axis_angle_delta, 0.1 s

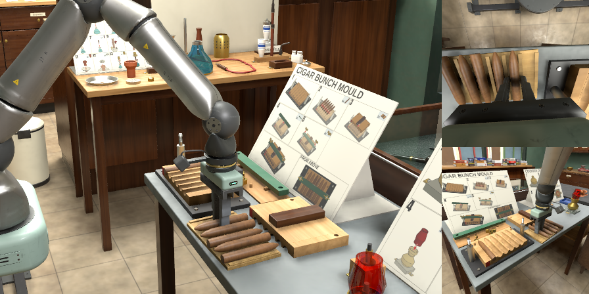R 486 -200 27, 0 0 -100, -5 100 0, 22. Camera 42 -1221 612, 37 86 -35, 92 -40 0

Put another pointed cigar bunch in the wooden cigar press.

gripper: 1.3
